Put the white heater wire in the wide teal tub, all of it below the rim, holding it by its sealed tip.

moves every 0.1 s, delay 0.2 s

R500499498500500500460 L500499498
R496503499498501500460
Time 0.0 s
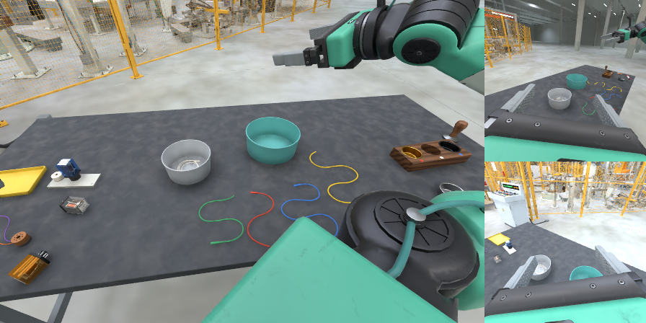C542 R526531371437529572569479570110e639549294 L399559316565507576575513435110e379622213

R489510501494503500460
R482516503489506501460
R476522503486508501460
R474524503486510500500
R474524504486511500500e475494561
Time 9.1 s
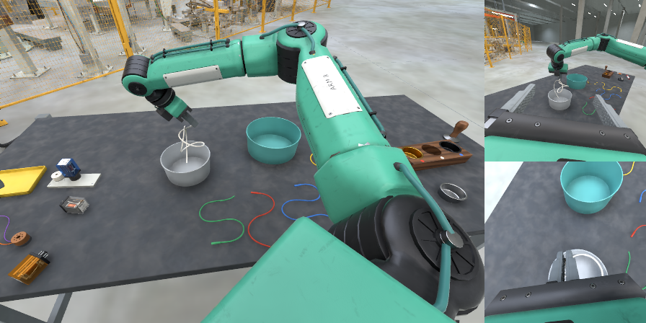C542 R463590401542583535565500424004e533531372 L399558316565507575574513434110e380622213

R527460510500500501500e523480494
R536469513e531491497
R542479515e536499499
R545488517e537504499
R547496517499501500500e538508498
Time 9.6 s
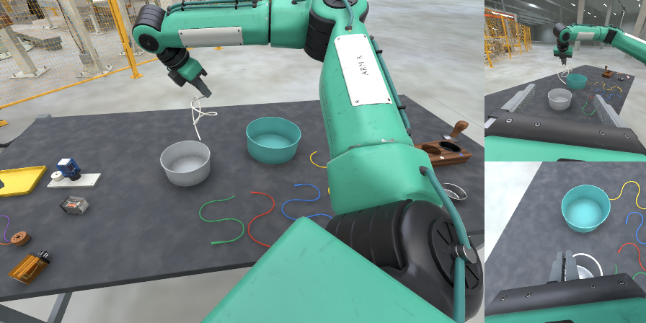C542 R479571407541584535564500424004e549522370 L399559316565507575574513434110e380622213

R547500517e538511497
R546502517500500500500e537513496
R546502517e536514495
R546502517500500500500e533514494
R546503517e532516493
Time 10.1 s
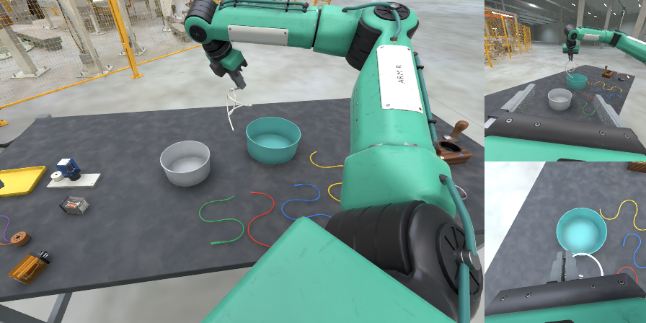C542 R505571418541585534564500423004e571529367 L399558316565507575574512434110e379622213

R542503515e528516493
R535501512e522515494
R529500510500500500500
R524501508
R519500506
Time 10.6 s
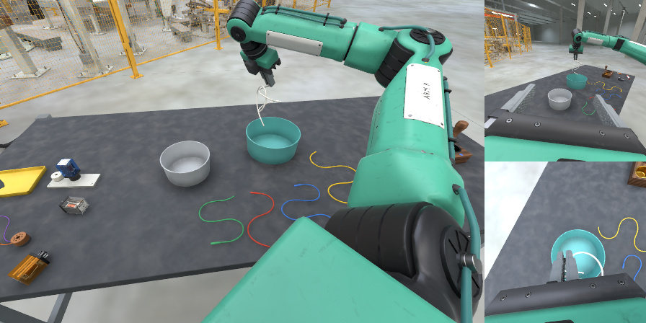C542 R527573426541585533564499423004e587537363 L399559316565507575574512434110e379622213

R513499503
R507499501
hold
hold
hold
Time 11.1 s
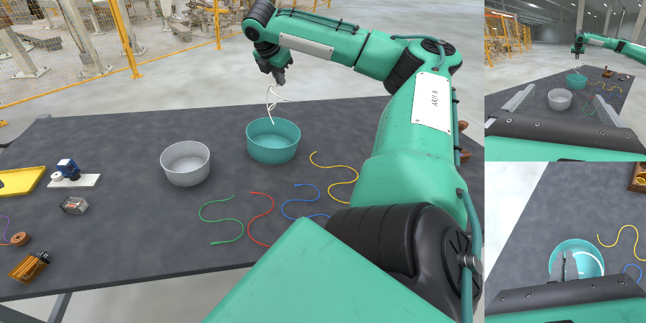C542 R533574429541585533564499423004e590540362 L399558316565507575574512434110e379622213

hold
hold
hold
hold
hold
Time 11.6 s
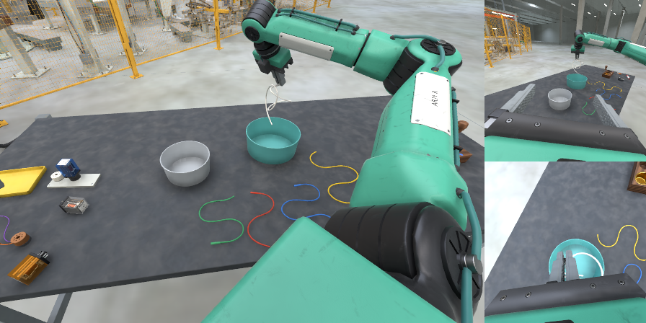C542 R533574428541585533564499423004e590540362 L399559316565507575574512434110e379622213

hold
hold
hold
R500510499
R500522499
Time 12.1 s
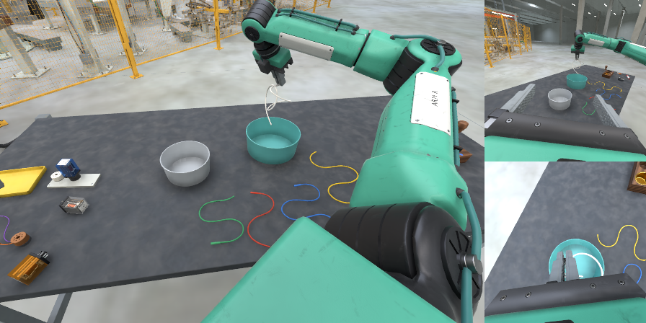C542 R533574428541585533564499423004e590540362 L399559316565507575574512434110e379622213

R501533499
R502539498
R502542498501500501500e502507500
R501542498
R501541499
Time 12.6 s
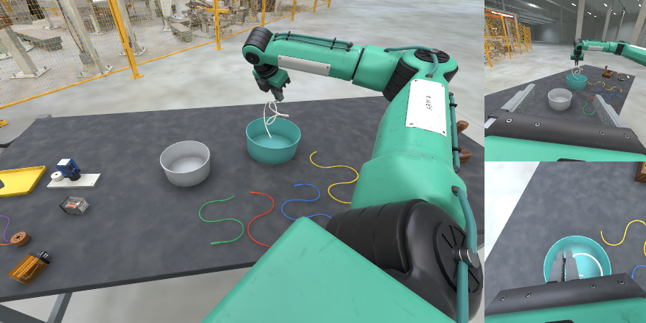C542 R534593429541585534564500423004e592545362 L399558316565507575574512434110e379622213

R502542499e498513503
R502542499
R501541499
R500535499e495511504
R501530498
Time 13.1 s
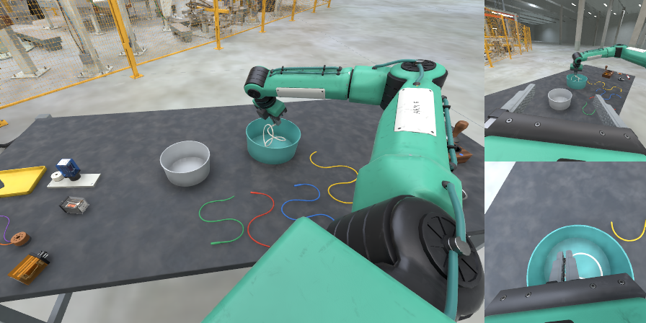C542 R534617429541585534564500423004e591550363 L399559316565507575575512434110e379622213

R501524498
R500519498
R500513498
R500509499
R499504499
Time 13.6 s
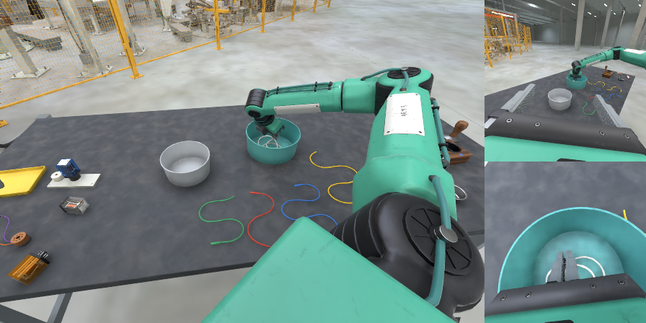C542 R535631429541585534564500423004e589554364 L399559316565507575575512434110e379622213

hold
hold
hold
R501498499500500500514
hold
hold
